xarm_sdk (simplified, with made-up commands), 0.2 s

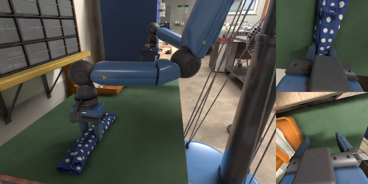R 464 -146 870, 10 3 -99, -96 -25 -10, 90. L 417 483 774, 0 0 -100, -98 -20 0, 41. Base. Camera 88 802 1129, 40 -82 -41, -90 -43 -1
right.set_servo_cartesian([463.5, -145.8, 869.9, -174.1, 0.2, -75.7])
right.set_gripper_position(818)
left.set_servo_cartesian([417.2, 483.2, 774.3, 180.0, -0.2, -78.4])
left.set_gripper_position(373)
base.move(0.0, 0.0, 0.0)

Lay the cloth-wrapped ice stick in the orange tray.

right.set_servo_cartesian([463.6, -145.7, 869.8, -174.1, 0.2, -75.7])
left.set_servo_cartesian([417.8, 482.7, 792.0, 180.0, -0.1, -78.4])
left.set_gripper_position(252)
